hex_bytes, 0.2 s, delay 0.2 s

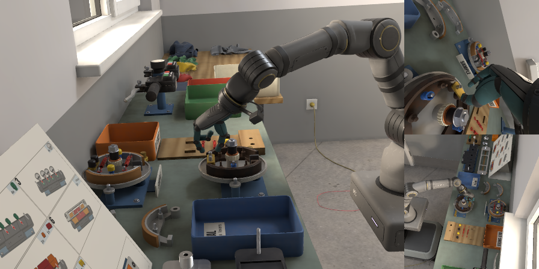R -3 373 949, 0 95 31, -100 0 -1, 13, tips 13 22 104, 13 57 106, 5 37 62. Base. Camera 463, -2 34 94, 100 5 0

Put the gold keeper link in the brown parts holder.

8227F987B8047F0813D7B800800800800800800800800800800800800
